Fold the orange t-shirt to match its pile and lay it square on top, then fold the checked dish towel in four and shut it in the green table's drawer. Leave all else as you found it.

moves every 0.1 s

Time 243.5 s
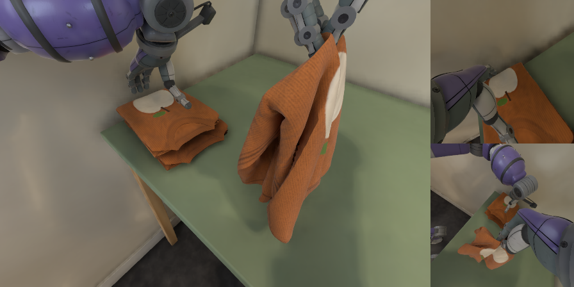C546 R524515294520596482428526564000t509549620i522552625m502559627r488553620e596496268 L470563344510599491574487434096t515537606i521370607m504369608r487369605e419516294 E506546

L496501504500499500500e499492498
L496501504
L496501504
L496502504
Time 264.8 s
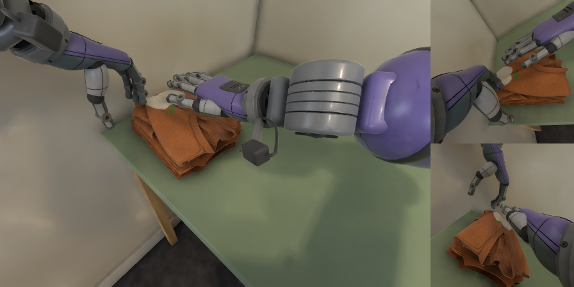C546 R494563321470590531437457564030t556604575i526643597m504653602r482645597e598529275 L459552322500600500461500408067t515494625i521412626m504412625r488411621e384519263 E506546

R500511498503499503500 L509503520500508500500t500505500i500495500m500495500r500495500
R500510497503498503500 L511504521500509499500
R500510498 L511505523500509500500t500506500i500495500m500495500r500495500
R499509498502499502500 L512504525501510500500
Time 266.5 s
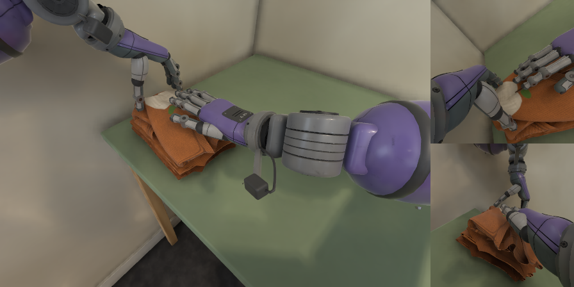C546 R493571320465587535438450561030t556604575i526643597m504653602r482645597e600541272 L469558342501600500437500422090t515505625i521401626m504401625r488401622e395521278 E506546

R500519500 L499517500
R500519500 L500516500t500498500i500501500m500501500r500504500
R500518500 L500515500t500493501i500504501m500502500r500505500
R500517500 L500515500t500491501i500505501m500503500
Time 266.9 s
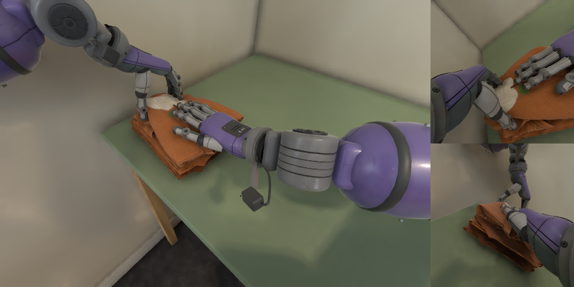C546 R493580320464587535438450561030t556604574i526643597m504653602r482645597e599547271 L469565342501600500437500422087t515503625i521402626m504402625r488404622e394523277 E506546

R500516500 L500512500t500494501r500503500
R500513500 Lt500496501i500502500
R500508501 L500509500t500497501i500501500
R500504501 L499507500t500498500
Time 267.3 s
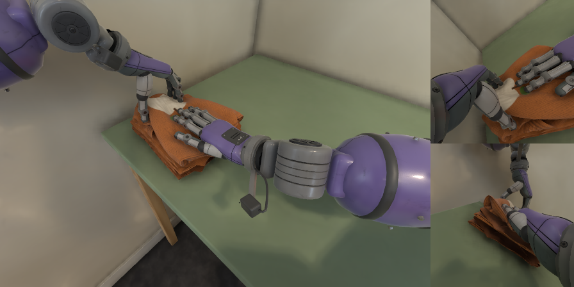C546 R493583320464586535438449560029t554605573i526644596m504654601r482646596e599550271 L469566343501600500437501422086t515504625i521403626m504403625r488407622e394524278 E506546

Rr500499502 L499506500i500499500m501500500
Rm501498502 L499505500t500499500
Rt502499502i501499502r500498503 L500504500r500501500
L500504500m500501500
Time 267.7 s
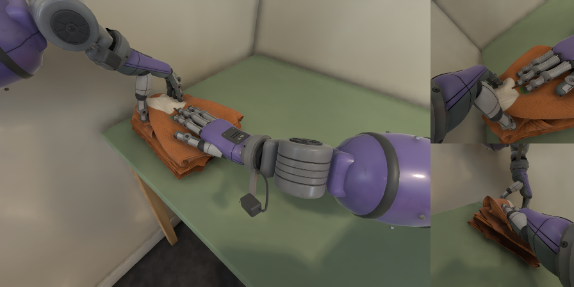C546 R493583320464586535438449560029t555605573i527644596m504654601r482646597e599550271 L469566342501600500437501422087t515504625i521402626m504402625r488407622e394524278 E506546

R501504500t501498502i501498502
Ri500499500r500498502
R500504501t500499502i500499500m500498502 L500503500
Ri500499501 Lt500499500
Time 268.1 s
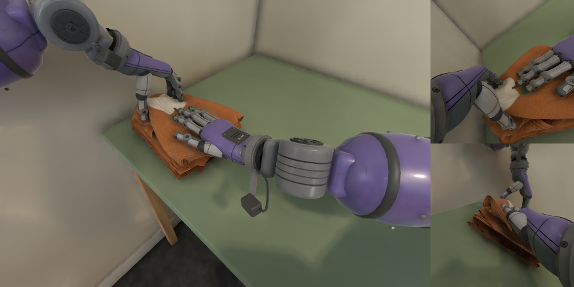C546 R493582320464586535438449560030t556604574i527644596m505653602r482645598e599550271 L469565342501600500437501422087t515504625i521402626m504402625r488407622e394524278 E506546

hold
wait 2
Rt499500501m500499502 Lt501500500m500500501r500499500
Rr500498501 Lt500501501i500499500m500498501r500496500
Rt500499501i499499502 L500504501t500503500i500497500m500497500r500492500
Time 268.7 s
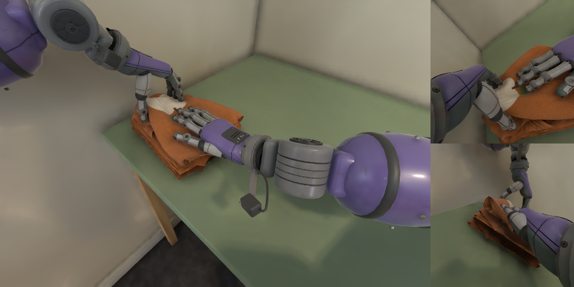C546 R493582320464586536438449560030t556604575i527643597m504653602r482645598e599550271 L469565342501600500437501422088t515505625i521402626m504402625r488406622e394524278 E506546

Rt501499501 Lt500503500m500497500r500492500
Rt500500501m500499501r500499501 Li500498500m500497500
Ri500499501 Lt500503499
Rt500499501i500500499 Lt500505499i500496499m500495500r500497500
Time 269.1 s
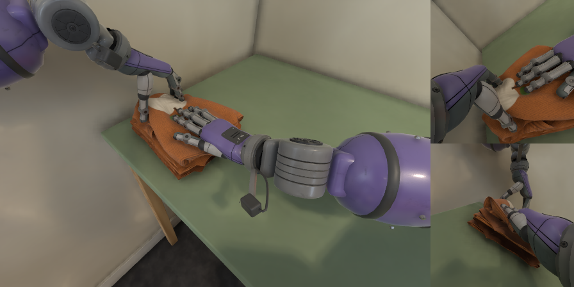C546 R493582320464586536438449560030t557604574i526643597m504653602r482644597e599550271 L469566343501600500437500422093t515507625i521399626m504399625r488398622e394524278 E506546

Rt498500501i500499500 L500503500t501506499
Rt500499501 L500503501t501507498i500494498m501493500r500496500
Rr500499502 L501502501i500495498m501495499
L501502501
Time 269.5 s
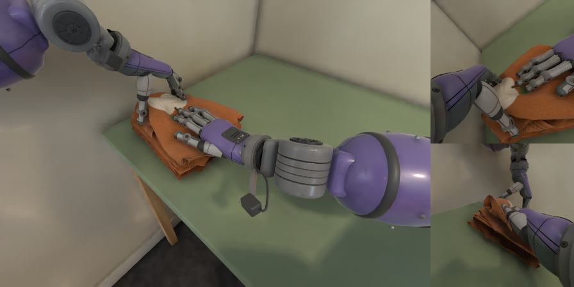C546 R493582320464586535438449560029t555604574i526643596m504654602r482645597e599550271 L469566343501600500437500422096t515515622i521393624m504392625r487393622e394524278 E506546

Rr500499502 L501502501
Ri500499502 L500502501t500502499i500495498m500496499r500498499
L500502501i500494497
L500502501i500495497r500498499
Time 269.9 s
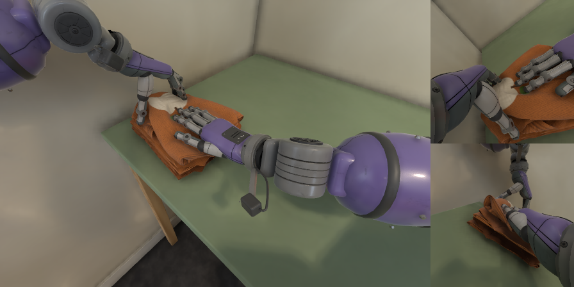C546 R493582320464586535438449560029t555604574i527643597m504654602r482645598e599550271 L469566343501600500437500422096t516517621i521391623m504389624r487392621e395524278 E506546

Ri500499501 L500502501m500500499
Rt502499501 L501502501t500502498i500494495m499498498r500497498
Rr501499501 Lm499498498
Rm501498501 L501502501t499501498i501493494r500498499
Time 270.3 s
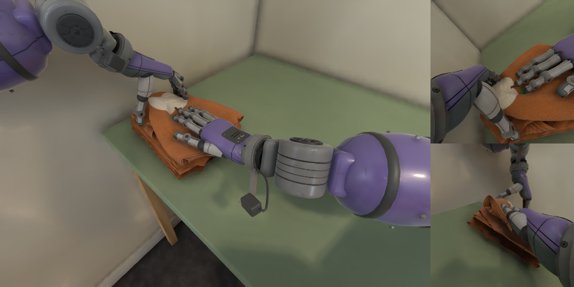C546 R493582320464586535438449560029t556604574i527643597m504654602r482645598e599550271 L469567343501600500437500422096t515519620i521388620m504387622r487389619e395524278 E506546

L500502501m500501500
L500502501t500493502i501500500m500503501r500503502
Ri500499501 Lt500481505i499509504m500507501
Rm500499502 L500502500t501470506i499517506m500510502
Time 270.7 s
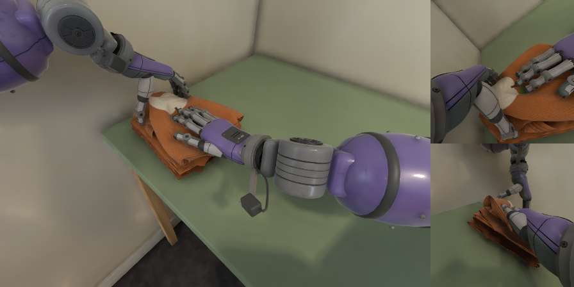C546 R493582320464586536438449560029t556604574i527643597m505653602r483645598e599550271 L469567343501600500437500422096t515516620i522385618m504388622r487390620e395525278 E506546

L500503500t501469505i499517506m500510502
Rt500500501r500499500 Lt501476502
Lt501481503i500512505m500511503r500503501
L500503501t501490502i500508504m500507502r500502500
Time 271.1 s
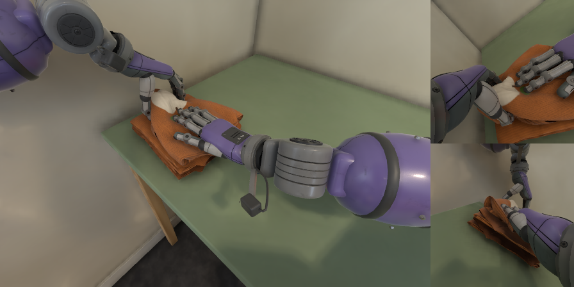C546 R493582320464586536438449560029t557604574i527643597m505653602r483645597e599550271 L469567343501600500437500422076t515491625i520401625m504400625r487392621e395524279 E506546

Rt500499501r499500501 L500501501t500508500i500498500m500498500r500498499
Rt498500501r499499502 L500502502t500524495i501487496m500486497r500494497
Rt499500501m499499501 L500502501t500528493i501485494m500484496r500493497
Rt497500501r500499502 L500500501t500521493i501487494
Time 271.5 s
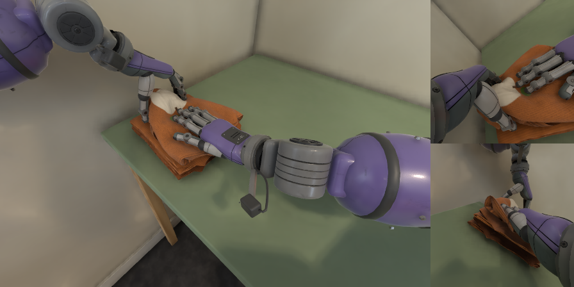C546 R493582320464586536438449560030t557603574i527643597m505653602r482645597e599550270 L469567343501600500437500422096t515506624i521394624m504393624r487389619e395524278 E506546

Rt499500501 Lt500509496i500494497
Rt499500501 Li500499499
hold
Rt500499501 Lt500502499i500499499m500498498r500498498
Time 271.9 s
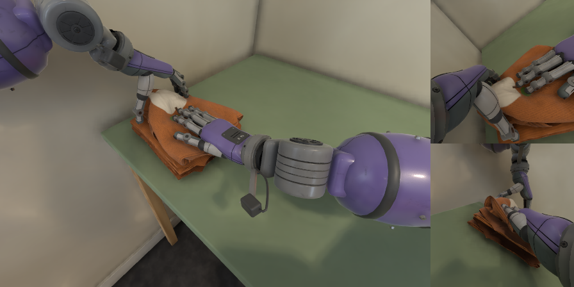C546 R493582320464586536438449560029t555604574i527643597m504653602r482645597e599550271 L469566343501600500437500422096t515519619i521387620m504386622r487386618e395524279 E506546

L501502501
Ri501500501m500500501r501499500 L501503501t500504498i500496498m500496497r500496497
Rr501499500 L501504501t498503498i500497498
Ri500499501r500499499 L500504501
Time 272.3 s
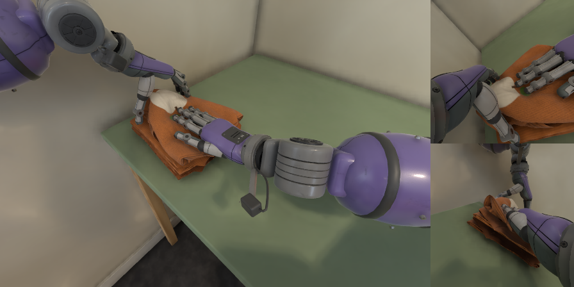C546 R493582320464586536438449560030t555604574i527644596m504654601r483644599e599550270 L470567343501600500437500422096t514523617i521383618m504383619r487382615e395525279 E506546

Rr500499500 L500504500t501501499
Rt501499501i500499500r500499499 L500503500
Rt502499501r500499499 L500503500
Rr500500497 L500503501
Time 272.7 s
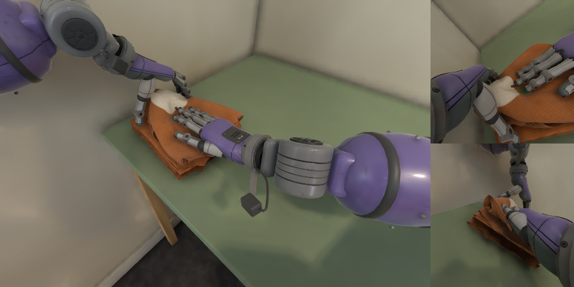C546 R493582320464586536438449560030t555604574i527643597m504654602r482643600e599550270 L470568343501600500437500422096t515524616i521383617m504382618r487382615e395525279 E506546

Rm500499500r500501496 L500503501
Rr500503492 L500503500
Rt500499501i499500501m500499499r500503494 L500502500
Rm500499500r500504495
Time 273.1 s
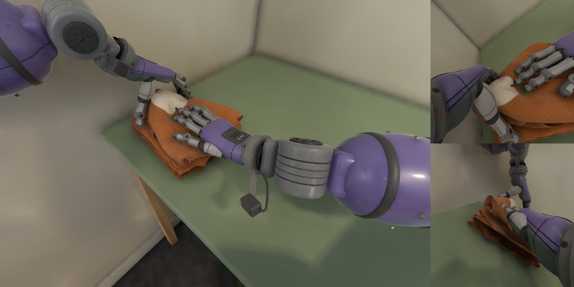C546 R493583320464586535438449560030t556604574i527644596m504654601r482647592e599550271 L470569343501600500437501422096t515524616i521383617m504381618r487382615e395525279 E506546

Rr500500503
Rm500498503r500498506
Ri500498501r500496506
Rr500497504 Lm501501500
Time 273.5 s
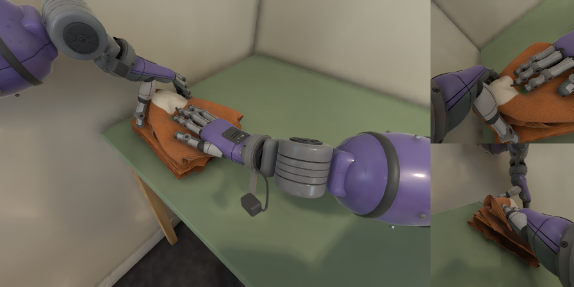C546 R493583320464586535438449560029t555604574i527644597m504653601r482646595e599550271 L470569343501600500437500422096t515524616i521383617m504381618r487382615e395525279 E506546

Ri500499501m500499502r500498503
hold
Rr500498502 Li499499500
Rr500498502 Lm500500501
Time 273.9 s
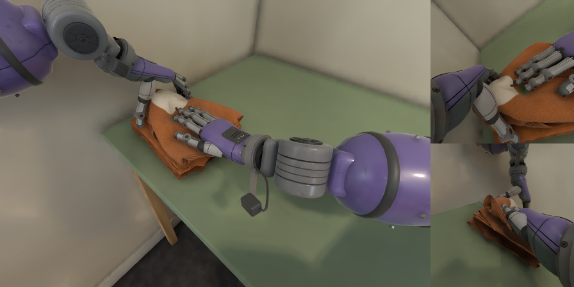C546 R493582320464586535438449560029t555604574i527643597m504653602r482645597e599550271 L470569343501600500437500422096t515524616i521382617m504382618r487382615e395525279 E506546

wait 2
Rt500499501 Li500501500
Rt499500501 Lm500501500
Rt499500501 Li501501500
Rt498500501
R500501500 L500499500
R501498500t498500501 L500496500
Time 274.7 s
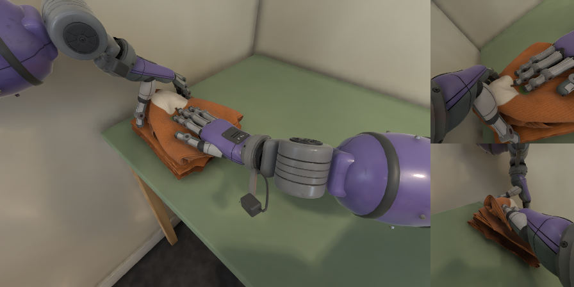C546 R493582320464586535438449560029t554604574i527643597m504653602r482645597e599550271 L470569343501600500437500422096t515524616i521383617m504382618r487382615e395525279 E506546

R500493500t498500501r501498501 L500492500
R500488500 L500488500
R500483500t498501500 L500486500
R501481500t500501500m500500499r500501500 L500484500m500499500
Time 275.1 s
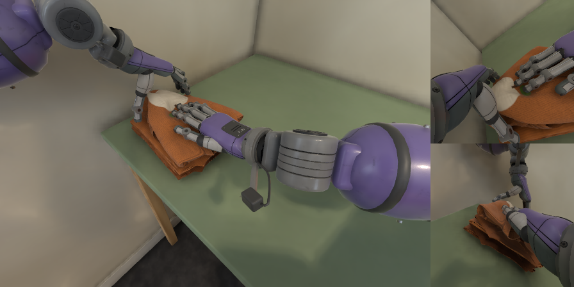C546 R493579320464587535438450561028t552604575i527643597m504653603r483643599e599546271 L470565343501600500437500422096t515524616i521383617m504382618r487382615e395524279 E506546

R501480499t503500499i500501499m500501499r500502499 L501483499
R502480498t503499499 L501483498
R504481497 L501484497
R505483496e505484498 L501485496
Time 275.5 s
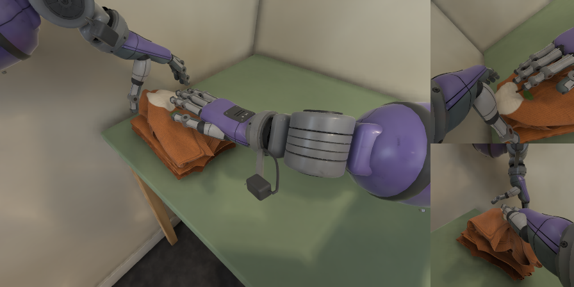C546 R494571320464587535438450561029t554604574i527644597m504654602r483645598e601541272 L470559343501600500437500422096t515524616i521383617m504381618r487382615e396522279 E506546

R504487496t501500500 L501488496
R503490497 L501491496
R502495499 L501495498
hold
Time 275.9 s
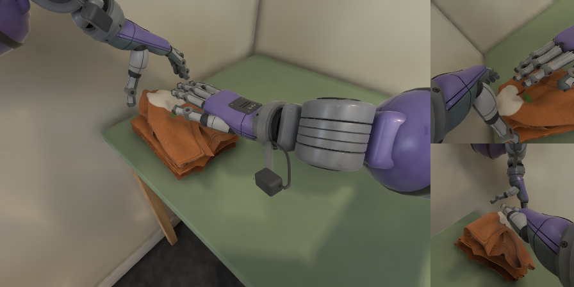C546 R496566318465587535438450561029t556604574i527644597m504654602r483645598e602537271 L470554341501600500437500422096t515524616i521383617m504381618r487382615e396520279 E506546

hold
hold
R500498500 L499500500500499500500t500499501i500499500m500501500r500501501
R500495500499499499500 L498498499500497500500t500495502i500501501m500503501r500504503
R501492502 L496497498500495500500t500499501m500503502r500502501
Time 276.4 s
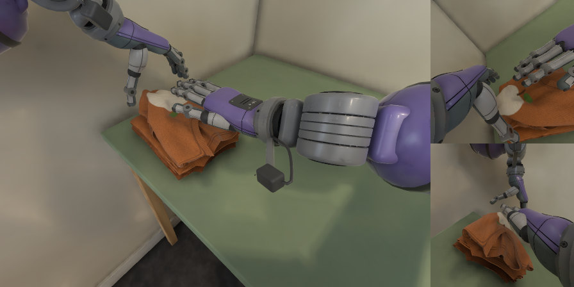C546 R496564318465587534437451561029t555604574i527644597m504654602r483645598e602536271 L470553341501600500439500421096t515521617i521383617m504383619r487384616e396520278 E506546

R501490503499499499500 L495496497500494501500t500497502i500505503m500505503r500506503
R502489504498498498500 L495496497500492501500i500505503m500505503r500505503
R502487505498498498500 L494495497500491500500t500495503i500507504m500505503
R502487506498498498500e500492501 L494496496500491500500t500492505i500504503m500505503r500504503e496494495
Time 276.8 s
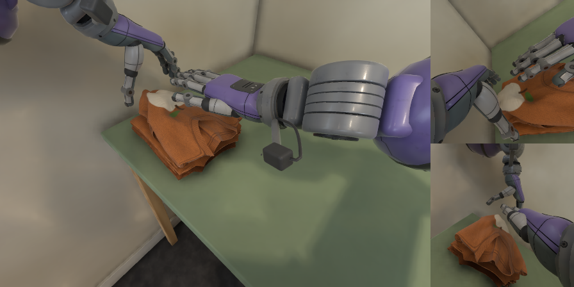C546 R496559320466589531435454560029t555604574i527644597m504654602r483645598e602530271 L468552340500600500448500414096t515518620i521389621m504389623r487389619e395519277 E506546

R501488506497498497500e498480502 L493496497500490500500t500492504i500506503m500505502r500505502
R502488507497498497500e496474502 L494496497500490500500t500495502i500505503m500505502r500506502
R502487507498498497500 L493496497500490500500t500495502i500505502m500504501r500505501
R502489507497498497500 L494497496500490500500m500504501r500506500
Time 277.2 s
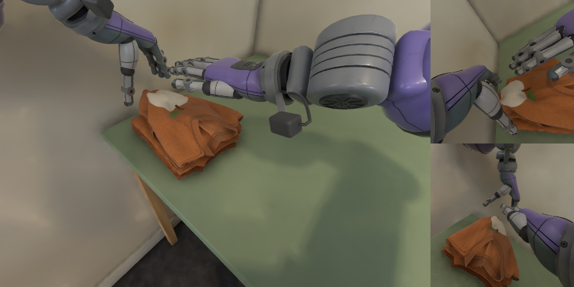C546 R497555323469591527431459560029t555604574i527644597m504653602r483645598e601522272 L465550338500600500461500408096t515510624i521395624m504395625r487396622e393517275 E506546

R501488508497498497500 L494497497500489501500t500495501i500505501m500506500
R501488509497498497500 L493497497500489501500t500495501i500508501r500505500
R500489510497498497500 L493498497500489500500t500495500m500506500r500505500
R499489513497498496500 L493499497500489500500t500496500i500505500m500505500r500505500
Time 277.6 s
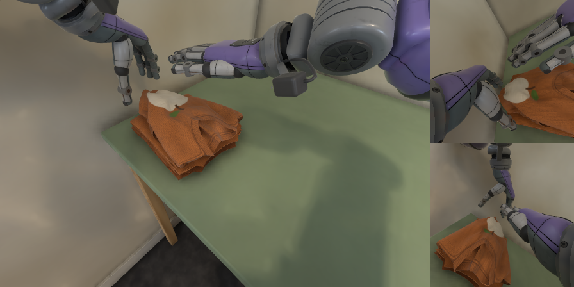C546 R498550326473594522427465559029t555604574i527644597m504653602r483645598e599516273 L462549337500600500477500403086t515504625i521404626m505402625r488403622e393516275 E506546

R497489515497498496500 L494499497500489500500t500494500i500505500m500507500r500505500
R495489518497498496500 L494498497500489500500i500505500r500505500
R494490519497498495500e483488510 L493498497500488500500t500494500i500505500m499505500r500505500
R493490521496498495500e479489512 L493498497500487500500t500495500i500505500m499505500r500505500
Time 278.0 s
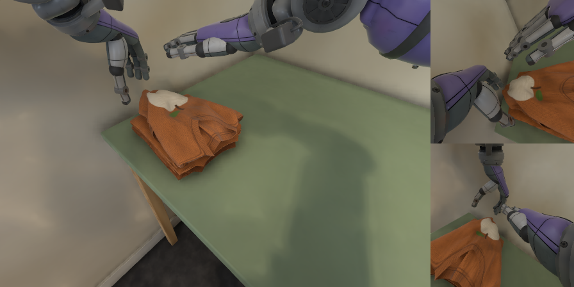C546 R496546333479596517423473558029t555604574i527644597m504653602r483645598e592511277 L459548336500600500493500400072t515497625i521410625m504409625r488409621e393515274 E506546

R492491522496498495500e477493513 L493499497500488500500t500494500i500505500m500505500r500505500e502496501
R492491523497498496500e476496514 L494500498500489500500i500505500m500505500r500505500e501496500
R492492520498498496500 L494499498500490500500t500497500i500505500m500505500r500505500
R494495516498498497500 L495501498499492500500t500497500i500505500m500505500r500505500
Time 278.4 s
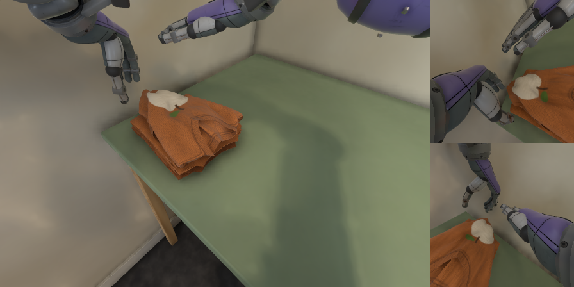C546 R493542342484598511420481557029t555604574i527644597m504653602r483645598e583509282 L457548334500600500509500400061t515492625i521417625m504416625r488416621e393514274 E506546

R496496512498499497500 L497500499500494500500t500497500i500504500m500505500r500504500
R498498507 Lt500497500
L500500500500499501500t500496500
Lt500495500i500503500m500501500
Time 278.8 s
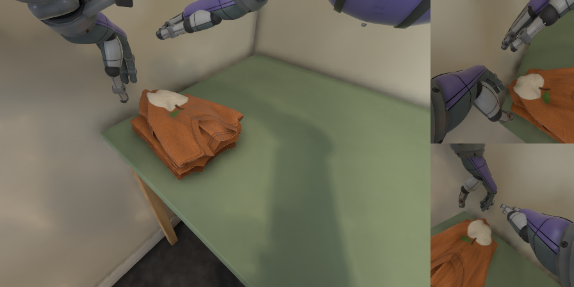C546 R492542344486599510420483557029t555604574i527644597m504653602r483645598e579509284 L456548334500600500513500401053t515488625i521420625m504420625r488419621e393514275 E506546

L500500500t500489499i500507499m500504499
Lt500499500i500501500m500501500
Rt511492504i499495506m500498502 Lt500494499i500502500m500501500
Rt523467521i497484516m500488511r501494506 Lt501489498i500504500m500502500
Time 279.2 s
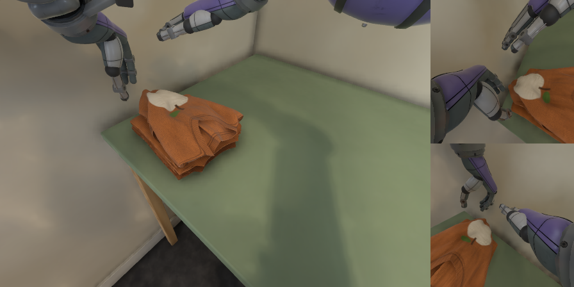C546 R492542344486599510420483557032t562599577i526641600m504652604r483645598e579509284 L456548334499600500513500401043t515481624i521424625m504422625r488419621e394514275 E506546

Rt514438538i496475521m500473519r502485514 Lt501486497i500507499m500503499
Rt478416544i496469520m500461518r504473519 Lt501490498
Rt441416529i497478512m500470511r503473516
Rt451447511i498488505m500484504r502482509 Lt500499500
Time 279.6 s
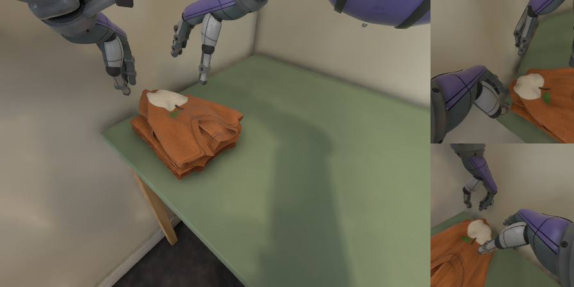C546 R492542344486599510420483557090t535504626i521608623m504611625r487615619e579509284 L456548334499600500513500401026t516469622i521430624m504424624r488419621e394514275 E506546

Rt469473498m500493501r501489504
Rt489490497
Rt494496498
Lt499517502i500491501m500497501r500502500
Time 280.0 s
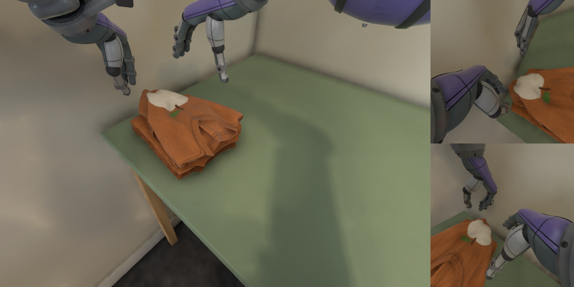C546 R492542344486599510420483557096t516488623i521606624m504607625r487607622e579509284 L456548334499600500513500401027t516469622i521430624m504424624r488419621e394514275 E506546

Lt499518502i500490501m500495501r500501500
Lt499514502
Lr500499500
hold
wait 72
